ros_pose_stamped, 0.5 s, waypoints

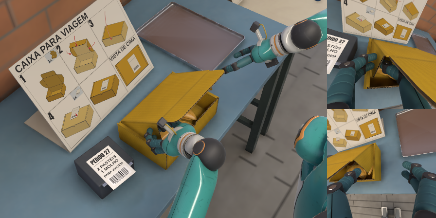R 465 -193 169, 69 21 -70, -1 -96 -29, 90, tips 0 -54 145, 12 53 147, -12 53 147. L 511 103 141, 79 -27 -55, -11 -95 30, 0, tips 0 -2 143, 12 -17 146, -12 -23 145. Base. Camera 130 600 1013, 37 -50 -78, -80 -59 0
right_pose: {position: {x: 0.4652, y: -0.1933, z: 0.1690}, orientation: {x: -0.919, y: 0.057, z: -0.365, w: 0.136}}
right_gripper: {position: 0.0903}
right_thumb: {thumb_x: 0.0000, thumb_y: -0.0541, thumb_z: 0.1454}
right_index: {index_x: 0.0115, index_y: 0.0534, index_z: 0.1465}
right_middle: {middle_x: -0.0115, middle_y: 0.0533, middle_z: 0.1467}
left_pose: {position: {x: 0.5110, y: 0.1026, z: 0.1406}, orientation: {x: 0.882, y: 0.018, z: 0.444, w: 0.161}}
left_gripper: {position: 0.0003}
left_thumb: {thumb_x: 0.0000, thumb_y: -0.0024, thumb_z: 0.1426}
left_index: {index_x: 0.0115, index_y: -0.0169, index_z: 0.1457}
left_middle: {middle_x: -0.0115, middle_y: -0.0225, middle_z: 0.1453}
base: {forward: 0.0000, left: 0.0000, turn_left: 0.000}

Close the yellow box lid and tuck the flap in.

right_pose: {position: {x: 0.4965, y: -0.2164, z: 0.1950}, orientation: {x: -0.963, y: 0.106, z: -0.232, w: 0.090}}
right_thumb: {thumb_x: 0.0000, thumb_y: -0.0540, thumb_z: 0.1457}
right_index: {index_x: 0.0115, index_y: 0.0534, index_z: 0.1468}
right_middle: {middle_x: -0.0115, middle_y: 0.0532, middle_z: 0.1467}
left_pose: {position: {x: 0.5123, y: 0.1040, z: 0.1386}, orientation: {x: 0.883, y: 0.019, z: 0.442, w: 0.159}}
left_gripper: {position: 0.0000}
left_thumb: {thumb_x: 0.0000, thumb_y: -0.0119, thumb_z: 0.1369}
left_index: {index_x: 0.0115, index_y: -0.0127, index_z: 0.1448}
left_middle: {middle_x: -0.0115, middle_y: -0.0199, middle_z: 0.1451}
